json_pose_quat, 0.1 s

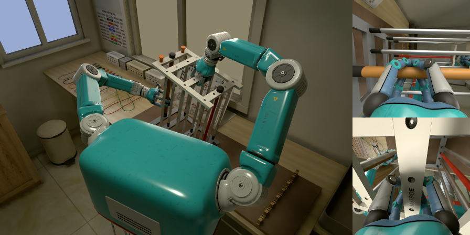R 446 56 429, 13 43 -89, -86 -39 -32, 1, tips 0 -7 119, 5 0 117, 0 7 118, -4 0 118. L 513 241 231, 11 -97 -22, 66 -10 74, 0, tips 0 7 121, 5 0 121, 0 -6 122, -6 0 120. Base. Camera -402 -321 946, 69 40 -61, 48 -88 -3
{"right": {"position": [0.446, 0.056, 0.429], "rotation": [0.224, -0.832, 0.504, 0.057], "gripper": 0.001, "thumb": [0.000, -0.007, 0.119], "index": [0.005, 0.000, 0.117], "middle": [0.000, 0.007, 0.118], "ring": [-0.004, 0.000, 0.118]}, "left": {"position": [0.513, 0.241, 0.231], "rotation": [0.597, 0.717, 0.309, -0.183], "gripper": 0.000, "thumb": [0.000, 0.007, 0.121], "index": [0.005, 0.000, 0.121], "middle": [0.000, -0.006, 0.122], "ring": [-0.006, 0.000, 0.120]}, "base": [0.000, 0.000, 0.000]}

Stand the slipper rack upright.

{"right": {"position": [0.439, 0.035, 0.440], "rotation": [0.273, -0.819, 0.501, 0.066], "gripper": 0.000, "thumb": [0.000, 0.010, 0.107], "index": [-0.019, 0.002, 0.098], "middle": [0.000, -0.021, 0.095], "ring": [0.019, 0.002, 0.099]}, "left": {"position": [0.516, 0.250, 0.263], "rotation": [0.555, 0.759, 0.306, -0.145], "thumb": [0.000, -0.004, 0.114], "index": [-0.013, 0.000, 0.109], "middle": [0.000, 0.014, 0.108], "ring": [0.008, -0.002, 0.112]}}
